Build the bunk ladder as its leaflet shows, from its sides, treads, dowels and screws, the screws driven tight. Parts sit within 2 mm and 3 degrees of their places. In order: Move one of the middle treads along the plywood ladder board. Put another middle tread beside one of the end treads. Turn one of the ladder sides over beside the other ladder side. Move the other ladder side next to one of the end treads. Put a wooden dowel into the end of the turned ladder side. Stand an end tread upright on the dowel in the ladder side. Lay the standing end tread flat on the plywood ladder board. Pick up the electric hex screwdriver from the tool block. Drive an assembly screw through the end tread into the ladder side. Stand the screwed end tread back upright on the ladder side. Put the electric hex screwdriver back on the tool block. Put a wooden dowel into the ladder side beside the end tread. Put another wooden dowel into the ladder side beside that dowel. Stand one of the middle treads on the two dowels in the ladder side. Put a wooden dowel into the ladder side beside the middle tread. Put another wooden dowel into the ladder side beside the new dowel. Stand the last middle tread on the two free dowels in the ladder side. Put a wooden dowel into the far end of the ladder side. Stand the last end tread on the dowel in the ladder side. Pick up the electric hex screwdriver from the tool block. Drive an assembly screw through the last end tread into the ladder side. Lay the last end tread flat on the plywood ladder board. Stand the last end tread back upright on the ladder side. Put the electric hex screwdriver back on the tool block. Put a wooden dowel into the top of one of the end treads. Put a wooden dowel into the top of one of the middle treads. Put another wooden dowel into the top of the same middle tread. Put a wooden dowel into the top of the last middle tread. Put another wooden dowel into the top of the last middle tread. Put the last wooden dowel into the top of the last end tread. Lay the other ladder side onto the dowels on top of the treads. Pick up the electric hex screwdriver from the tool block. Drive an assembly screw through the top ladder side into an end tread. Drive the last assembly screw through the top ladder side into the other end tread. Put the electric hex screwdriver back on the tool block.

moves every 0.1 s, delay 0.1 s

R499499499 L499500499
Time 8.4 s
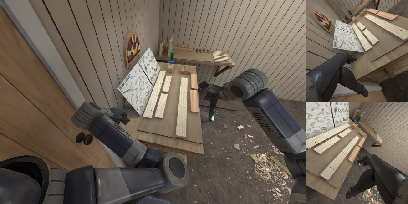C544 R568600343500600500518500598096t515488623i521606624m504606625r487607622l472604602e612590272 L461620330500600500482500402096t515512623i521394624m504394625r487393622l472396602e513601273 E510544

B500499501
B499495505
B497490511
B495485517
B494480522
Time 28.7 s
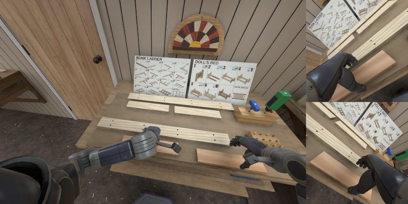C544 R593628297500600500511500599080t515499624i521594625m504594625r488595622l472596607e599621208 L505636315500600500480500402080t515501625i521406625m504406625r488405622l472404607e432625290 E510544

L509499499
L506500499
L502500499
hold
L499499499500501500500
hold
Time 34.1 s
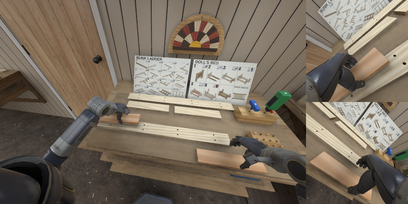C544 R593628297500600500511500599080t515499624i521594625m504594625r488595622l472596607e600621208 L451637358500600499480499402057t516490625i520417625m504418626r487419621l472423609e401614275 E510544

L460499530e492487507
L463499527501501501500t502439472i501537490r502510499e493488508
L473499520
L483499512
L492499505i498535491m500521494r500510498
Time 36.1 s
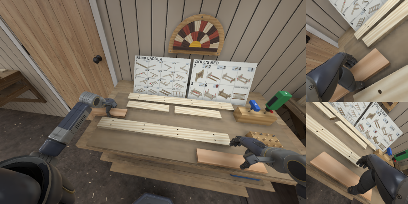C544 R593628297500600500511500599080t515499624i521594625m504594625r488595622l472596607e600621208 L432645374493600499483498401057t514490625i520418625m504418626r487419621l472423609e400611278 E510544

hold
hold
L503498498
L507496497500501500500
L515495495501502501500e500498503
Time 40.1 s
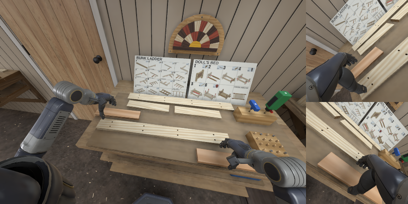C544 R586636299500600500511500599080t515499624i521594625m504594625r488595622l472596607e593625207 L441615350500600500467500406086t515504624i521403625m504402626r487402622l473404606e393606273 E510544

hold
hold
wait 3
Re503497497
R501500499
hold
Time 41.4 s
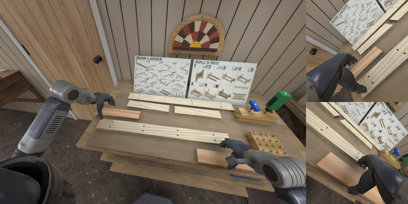C544 R586639299501600500511500599080t515499624i521594625m504594625r488595622l472596607e605613202 L440614349500600500467500406086t515504624i521403625m504402626r487402622l473404606e393605272 E510544

R500518498500501501500e518474491
R500514499e507488495
R499510499e504493497
R500505499e502496499
Re501499499
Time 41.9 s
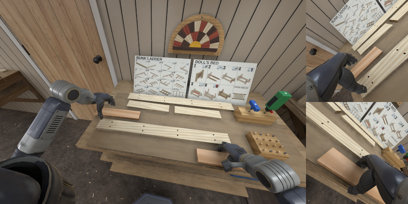C544 R585646299500600500512500599080t515499624i521594625m504594625r488595622l472596607e610605200 L440614349500600500467500406086t515504624i521403625m504402626r487402622l473404606e393605272 E510544

hold
hold
hold
Rt500506500i500495500m500495500r500495500l500496502
hold
Ri500495500m500495500r500495500
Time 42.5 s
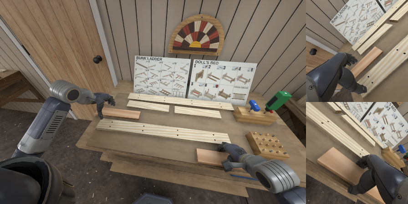C544 R586646299500600500512500599072t515503624i521590625m504591625r488591622l472593608e610605199 L440614349500600500467500406086t515504624i521403625m504402626r487402622l473404606e393605272 E510544

Rt500505500i500495500m500495500r500495500l501495501
Rt500505500i500495500m500495500r500495500l501493501
Rt500505500i500495500m500495500r500495500
Rt500505500i500495500m500495500r500495500l500495500
Rt500499500i501500500m500499500r500495500l500496500
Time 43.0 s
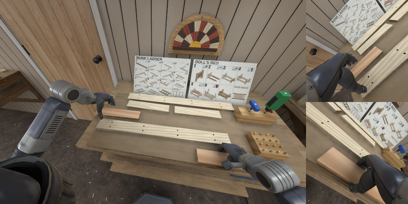C544 R586646299500600500512500599061t515508624i521585625m504584625r488584622l473583609e610605199 L440614349500600500467500406086t515504624i521403625m504402626r487402622l473404606e393605272 E510544

Rt501524497i500488499m500495499r500496500
Rt504548487i499476496m500488497r500495499
Rt507563473i499466492m500483496r500492499
Rt506561474m500482496r500491499
Rt506561472i499463490m501479495l500497500
hold
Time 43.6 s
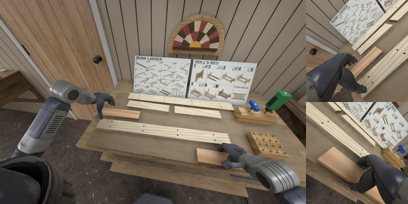C544 R586646299500600500511500599057t516512624i521584625m504584625r487583621l473581609e610605199 L440614349500600500467500406086t515504624i521403625m504402626r487402622l473404606e393605272 E510544

Rr501490499
hold
hold
R500496499e505495501
R499490499e510489504
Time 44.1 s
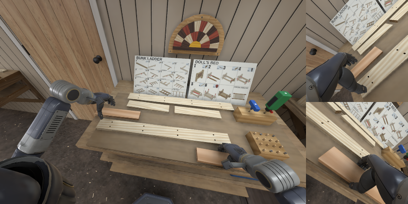C544 R586645299500600500512500599057t516512625i519584625m504583625r487582622l473579609e611604200 L440614349500600500467500406086t515504624i521403625m504402626r487402622l473404606e393605272 E510544

R496484502e515486510
R491481506e515491518
R481483515e513504534
R472488524e510514550
R464494530501499499500e501522561
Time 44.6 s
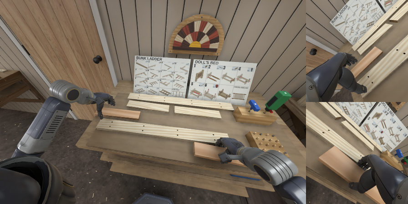C544 R576637307500600500511500599057t516512625i519584625m504583625r487582622l473579609e618603214 L440614349500600500467500406086t515504624i521403625m504402626r487402622l473404606e393605272 E510544

R461498532t504561472e494523565
R460499533500500500500e491516567
R460498533e488509566
R460497533e484503563
R460498533e480500560
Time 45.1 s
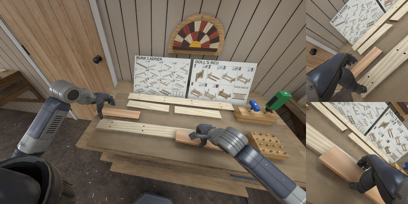C544 R557637323500600500511500599057t516512625i519584625m504583625r487582622l473579609e612610249 L440614349500600500467500406086t515504624i521403625m504402626r487402622l473404606e393605272 E510544

R459498534e477496557
R459498534t503561472i501463491e474494553
R459498533e471491548
R459499532e469490543
R460498533e467488540
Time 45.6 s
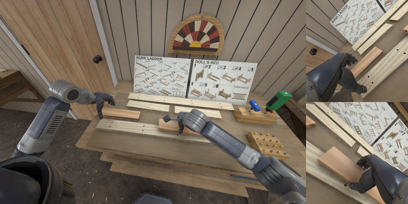C545 R533637344500600500511500599057t514512625i521584625m504584625r487583622l473579609e597607277 L440614349500600500467500406086t515504624i521403625m504402626r487402622l473404606e393605272 E510544

R460499533e466488536
R462499531e465488531
R466499528e467488525
R475499520e475491517
R485499512e485494510
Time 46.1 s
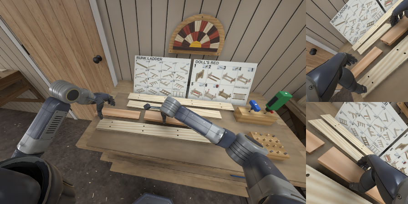C545 R516637358500600500511500599057t514512625i521584625m504584625r487583622l473579609e580601292 L440614349500600500467500406086t515504624i521403625m504402626r487402622l473404606e393605271 E510544

R495498505
R500498501
hold
hold
hold
R501502499
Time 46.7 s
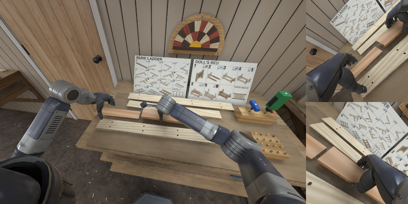C545 R514637359500600501511499599057t514512625i521584625m504584625r487583622l473579609e578600293 L440614349500600500467500406086t515504624i521403625m504402626r487402622l473404606e393605272 E510544

R501506499499500499500
R501510499499500498500
R501512499499501497500
R501512499499501498500
R501510498499500499500
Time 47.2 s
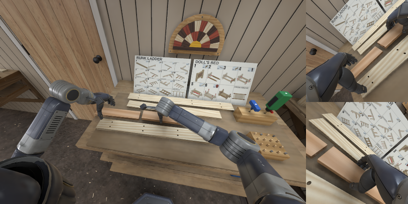C545 R514643359503600499512501599057t514512625i521584625m504584625r487583622l473579609e577602292 L440614349500600500467500406086t515504624i521403625m504402626r487402622l473404606e393605272 E510544

R501506498
R501503499
hold
hold
hold
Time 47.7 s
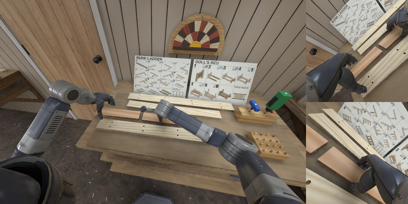C544 R514645360503600498512501599057t514512625i521584625m504584625r487583622l473579609e577603292 L440614349500600500467500406086t515504624i521403625m504402626r487402622l473404606e393605272 E510544

R501500499t501535492i500481498m500489499r500495500 L494500500
Rt500501500i500500501m500499500r500500501 L486499500500501500500
Rt500499500i500501500m500501500r500502500l500502500 L473499500500503500500
Rt500498500i500503500m500503500r500503500l500503500 L462499501500503500500
Rt500498500i500503500m500504500r500504499l500505500 L456499502500504500500e493496485
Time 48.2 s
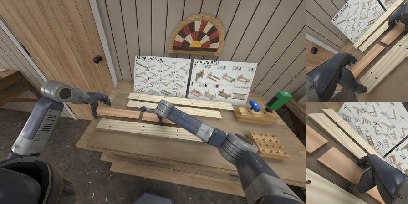C544 R514646359504600498512501599062t514508625i521586625m504585625r487585622l473580609e577603292 L429614349500600500464500407086t515504624i521403625m504402626r487402622l473404606e392606267 E510544

Rt500493499i500508500m500508500r500508500l500508500 L454499502501504500500e492493487
Rt501485499i500514500m500514500r500514500l500513498 L453499502501504500500
R501498499t501490500i500510500m500510500r500510500 L453499501500504500500
R501494499t501496500i500503500r500503499l500507498 L453499501500504501500
R501490499i500495500m500503500r500497499 L454499502500504501500
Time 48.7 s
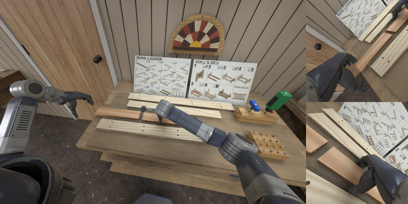C545 R514645359504600498512501599086t515498624i521599626m504598625r487598622l473594607e577602292 L403614351500600500457500410086t515504624i521403625m504402626r487402622l473404606e388602262 E510544

R502484501t500501500m500499500r500497500 L454499502500504500500e493486502
R505481505m500496500 L456499501500504500500e493485503
R513484514e504488505 L464499500e495487504
R521489523500501501500e506488504 L475499501501502501500
R527494531e506490503 L487499500
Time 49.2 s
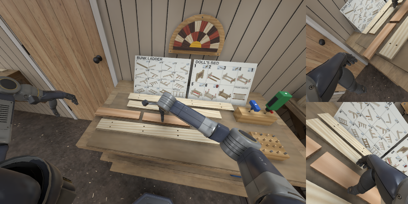C544 R520637366503600498512501599081t515499624i521594626m504595625r487595622l473594607e579598294 L382615352501600500452501413086t515504624i521403625m504402626r487402622l473404606e386596264 E510544

R529498534501501501500e503492503 L496499499
R530499536e500492504 L500499499
R530499535501500501500e498491505
R529499535501500501500e496489506
R529499535502501501500e492488508
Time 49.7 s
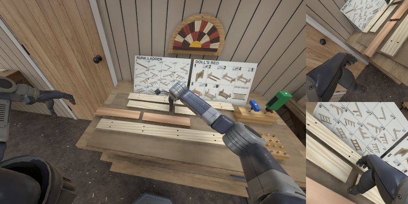C545 R535637386501600498513501599081t515499624i521594626m504595626r487595622l473594607e579592297 L381614352500600501451501413086t515504624i521403625m504402626r487402622l473404606e385595264 E510544

R528499534
R526499530501501501500
R519499522
R511499513
R505499505
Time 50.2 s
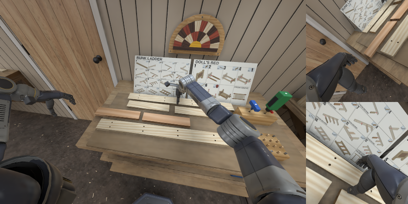C545 R546637400500600499514501599081t515499624i521594626m504595626r487595622l473594607e572587300 L381615352500600501451501413086t515504624i521403625m504402626r487402622l473404606e385595264 E510544

R502499500
hold
hold
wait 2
L502498499
hold
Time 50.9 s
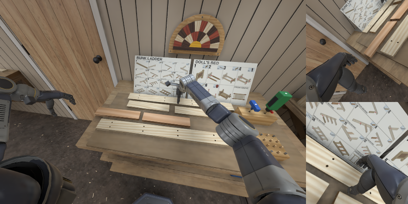C545 R547637400500600500514500599081t515499624i521594626m504595626r487595622l473594607e572586301 L381614352500600501451501413086t515504624i521403625m504402626r487402622l473404606e385595264 E510544

hold
hold
R500505499
R499512500501499501500
R499514500
R500511499
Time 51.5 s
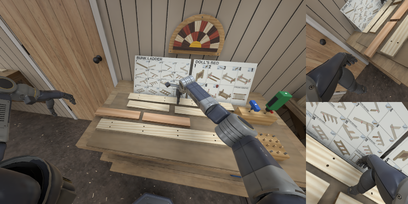C545 R546641401499600500513500599081t515499624i521594626m504595626r487595622l473594607e571588300 L381614352500600501451501413086t515504624i521403625m504402626r487402622l473404606e385595264 E510544

R500507499
R500504501
R501503502
R501503502
R501504502t500501500
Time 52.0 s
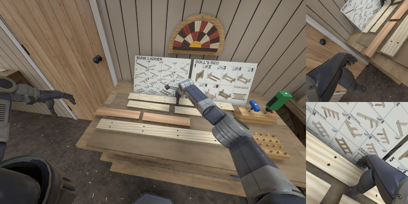C545 R546644402499600500513500599081t515498624i521594626m504595626r487595622l473594607e568588301 L381614352500600501451501413086t515504624i521403625m504402626r487402622l473404606e385595264 E510544

R501504501
hold
Rt500503501
hold
Rt500504501
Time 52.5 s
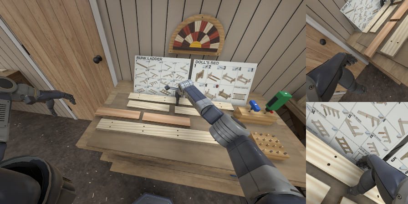C545 R546646403500600501513500599081t515498625i521594626m504594626r487595622l473594607e567588301 L381614352500600501451501413086t515504624i521403625m504402626r487402622l473404606e385595264 E510544

Rt500504500
Rt500499500i500496500m500495500r500495500l500495502
hold
Ri500496500l500495502
Ri500496500m500495500r500495500l500495500
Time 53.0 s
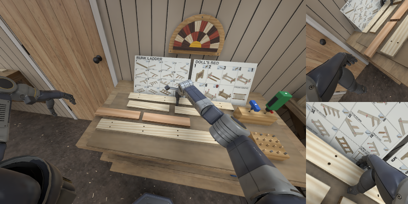C545 R546646403500600500513500599078t515498625i521591626m504590626r487591622l473590609e567588301 L381614352500600501451501413086t515504624i521403625m504402626r487402622l473404606e385595264 E510544

Rt500499500i500496500m500495500r500495500
Ri500496500m500495500r500495500l500497500
Ri500496500m500495500r500495500l500496500
Rt500499500i500496500m500495500r500495500l500495500
Ri500496500m500495500r500495500
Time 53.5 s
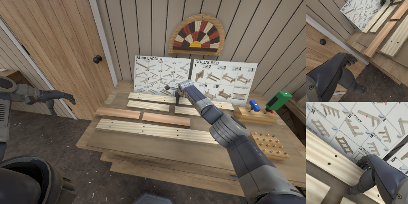C545 R546646403499600500513500599073t515496625i521585626m504583626r487584622l473583609e567588301 L381614352500600501451501413086t515504624i521403625m504402626r487402622l473404606e385595264 E510544

Ri500496500m500495500r500495500l500496500
Ri500495500m500500499r500495500l500495500
Rm500501500r500501500l500495500
Ri500495500r500502500l500496500
Rt500517502i500492499m500495499r500498499l500501500
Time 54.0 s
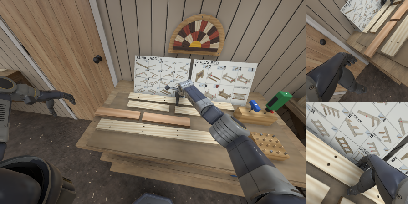C545 R546646403499600500513500599070t515495625i521580626m504581625r487580622l473576609e567588301 L381614352500600501451501413086t515504624i521403625m504402626r487402622l473404606e385595264 E510544

Rt502543498i500480496m500487497r500495499
Rt504565487i499469491m501481495r501492499
Rt505566484i499466489r501491499
Rt505565483i499465489m501481495l500499500
Rt505564483
hold
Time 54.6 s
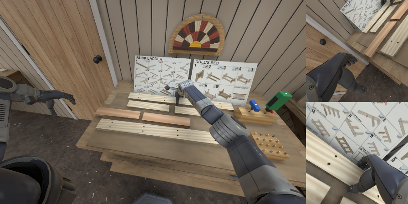C545 R546646403500600500513500599063t515501625i520579625m504579625r488579621l473576609e567588301 L381614352500600501451501413086t515504624i521403625m504402626r487402622l473404606e385595264 E510544

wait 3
R501499498
hold
hold
R501495498
R501491498
R501483498
R501477498t502563483i500464488
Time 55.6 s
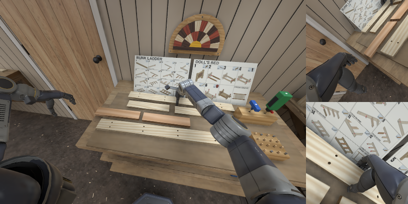C545 R546642402499600500513500599063t517501626i520580625m504579625r488578622l473576609e568588301 L381614352500600500451500413086t515504624i521403625m504402626r487402622l473404606e385595263 E510544

R500473498
R500474498
R501480498
R501489498
R500494498
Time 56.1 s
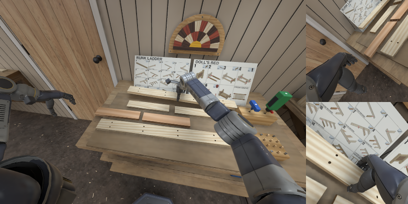C545 R547633402499600500513500599063t517502626i520580625m504579625r488579622l473576609e570585301 L381614352500600501451501413086t515504624i521403625m504402626r487402622l473404606e385595264 E510544

Rt500563483r500491498
hold
R501497498
hold
hold
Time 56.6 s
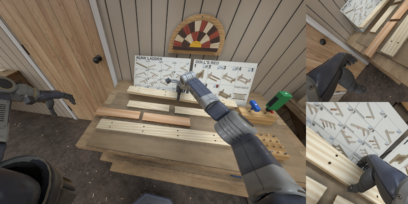C545 R546633402499600500513500599063t516502625i520580625m504579625r487579622l473576609e570585301 L381614352500600501451501413086t515504624i521403625m504402626r487402622l473404606e385595264 E510544

R496497494501498500500e505501498
R491496487503495499500e516507493
R487494478506491499500t500562483e526515488
R484492470507487498500e530519483
R483489465508484497500e530518481 L501499498
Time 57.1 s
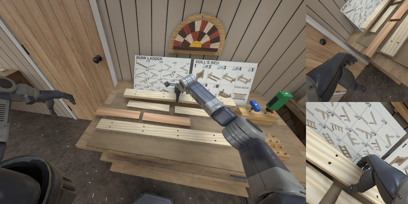C545 R541631395501600508501492600063t515501625i520579625m504579625r487579621l473576609e581590296 L381614352500600501451501413086t515504624i521403625m504402626r487402622l473404606e385595263 E510544

R484487463508483497500e528516480
R486485462508483497500e525514480
R487485462507483496500e522511481
R488484463507483496500e520508482
R489484464507483496500e519505483
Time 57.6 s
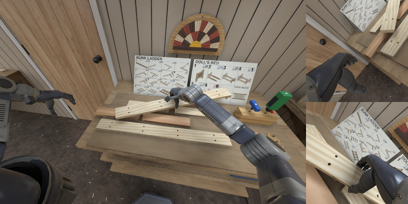C545 R533625376502597524469478593063t514501625i520579625m504579625r487579621l473576609e595598285 L381614352500600501451501413086t515504624i521403625m504402626r487402622l473404606e385595264 E510544

R490484466507483496500e518503484
R491485467507483495500e517500485
R493486470506483494500e516496488
R494488473505483494500e515493490
R495488475504483494500
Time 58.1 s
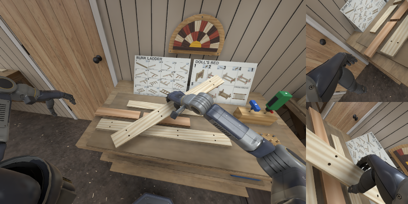C545 R528618359502593537437472573063t514501625i520579625m504579625r487579621l473576609e604598277 L381614352500600501451501413086t515504624i521403625m504402626r487402622l473404606e385595264 E510544

R496489477504483493500
R497490479503483492500
R498491481502483492500
R499492483502483492500
R500493484502483492500e510483498
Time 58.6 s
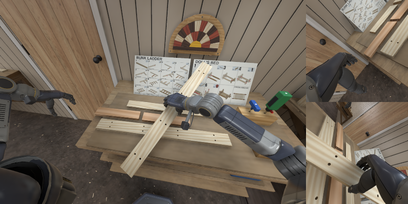C545 R527614350503591542416479550063t514501625i520579625m504579625r487579621l473576609e611591274 L381614352500600501451501413086t515504624i521403625m504402626r487402622l473404606e385595264 E510544

R500492484502483492500t503563484i500465489m500481495e508483499
R500493484502483492500e506485500
R500493485502483492500e504487501
R500494485501484492500e503488502
R500495486500484492500e501489504
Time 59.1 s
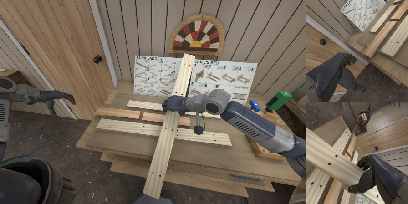C545 R526611342502589546402492520063t514501625i520579625m503579625r487579621l473576609e614584274 L381614352500600501451501413086t515504624i521403625m504402626r487402622l473404606e385595264 E510544

R501497487500483492500e500491504
R501499489499483492500e498492506
R501501489498483492500e496493508
R501502489498483492500e495492509
R500502490497483492500
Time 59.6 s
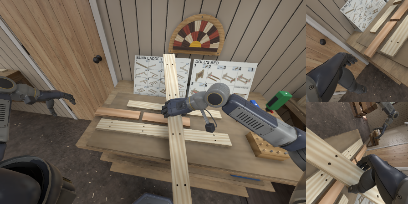C545 R526612337501590544401506488063t514501625i520579625m503579625r487579621l473576609e613580277 L381614352500600501451500413086t515504624i521403625m504402626r487402622l473404606e385595264 E510544

R501503490497483492500
R501503490497483492500
R500503490497484492500
R499504490497484493500
R499506489496483494500e490495511
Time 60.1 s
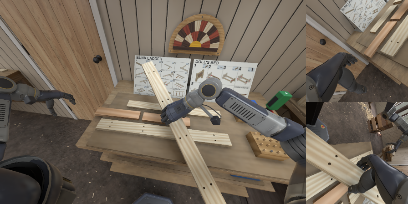C545 R526615332501592539411519457063t514501625i520579625m503579625r487579621l473576609e608577283 L381614352500600501451501413086t515504624i521403625m504402626r487402622l473404606e385595264 E510544

R499508487495483494500e491496510
R498509486495483494500e489498511
R497510486495483495500e489500510
R496511486495483496500e486502511
R495513485494483497500e485504511
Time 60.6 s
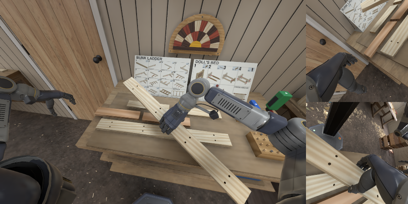C545 R524621325499596529432521429063t514501625i520579625m503579625r487579621l473576609e602577288 L381614352500600501451501413086t515504624i521403625m504402626r487402622l473404606e385595264 E510544

R495515484493483498500e487505509
R495516483493483498500
R494516484493483498500
R493516484493483498500
R493516484493483498500
